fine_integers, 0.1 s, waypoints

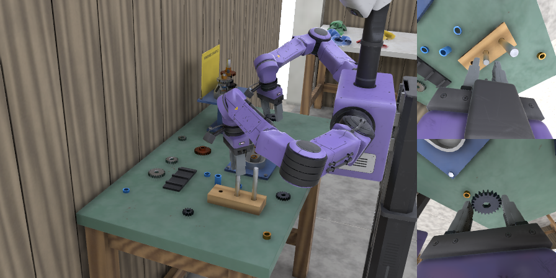R 359 -205 128, -16 -22 -96, 82 -58 0, 59. L 379 258 125, -10 -7 -99, -58 81 0, 29. Base. Camera 96 1508 807, 26 -87 -42, -95 -30 2
35940,-20537,12790,26597,13727,-3680,5870,37936,25783,12487,9279,-28760,586,2897,0,0,0

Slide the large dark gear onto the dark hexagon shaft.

36157,-15339,15520,24220,17341,-3105,5369,37941,25802,12484,9366,-28758,577,2897,1,0,0
